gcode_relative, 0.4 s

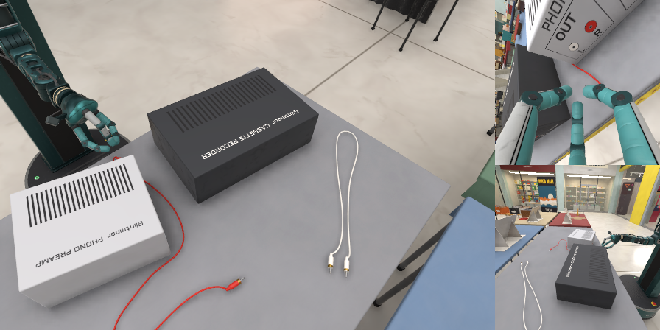R 556 20 872, 81 14 -57, -57 -3 -82, 19, tips 0 -18 153, 16 9 152, -15 9 152. Base. Camera 1225 -157 1563, -40 46 -79, 70 71 6

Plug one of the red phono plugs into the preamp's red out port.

G91 G1 X-10.1 Y-3.3 Z-11.4 A-4.1 B6.2 C10.1 S19.7
